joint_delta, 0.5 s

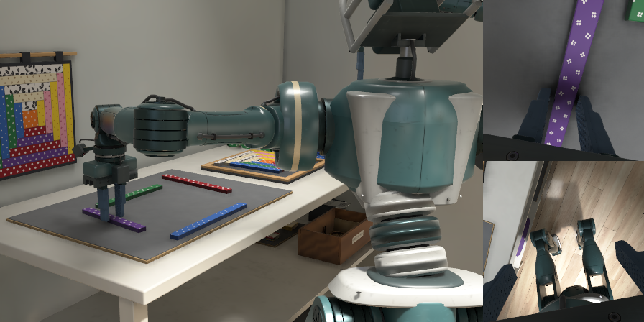R joints 140 21 -98 92 -43 99 -109, 349 -47 312, 0 0 -100, 0 -100 0, 110. L joints 82 136 -88 112 -86 84 25, 108 599 28, 1 0 -100, 75 -66 0, 30. Torso joints 258. Base. Camera -1075 347 419, 97 -2 -22, -2 -100 1

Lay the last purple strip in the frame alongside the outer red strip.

L500500497500499497500487
